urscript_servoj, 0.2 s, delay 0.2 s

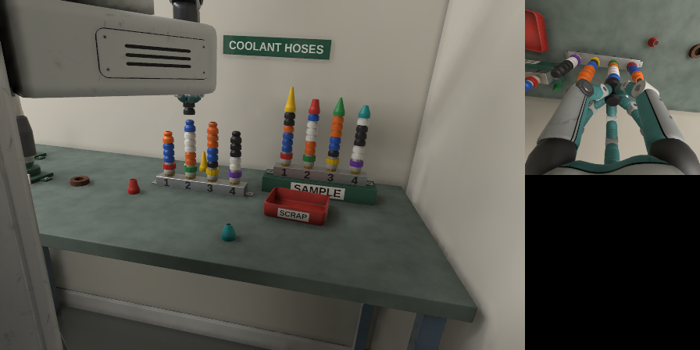R joints -45 27 113 0 40 -32, 407 341 1135, 0 0 -100, 23 97 0, 18, tips 0 -15 146, 16 -3 145, 8 15 146, -12 13 146, -16 -6 146. Torso joints 911. Base. Camera -85 -428 1231, 68 65 -33, 70 -71 6
servoj([-0.7778, 0.4746, 1.9755, -0.0063, 0.6909, -0.5548])
rq_move(226)
set_thumb([0.000, -0.015, 0.146])
set_index([0.016, -0.003, 0.145])
set_middle([0.008, 0.015, 0.146])
set_ring([-0.012, 0.013, 0.146])
set_little([-0.016, -0.006, 0.146])
set_torso([0.911])
set_base([0.000, 0.000, 0.0000])

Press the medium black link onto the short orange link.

servoj([-0.9032, 0.6067, 1.8723, -0.0060, 0.6615, -0.4426])
rq_move(198)
set_thumb([0.000, 0.018, 0.118])
set_index([-0.028, 0.011, 0.099])
set_middle([-0.017, -0.025, 0.099])
set_ring([0.017, -0.025, 0.098])
set_little([0.027, 0.011, 0.102])
set_base([0.000, 0.000, 0.0001])
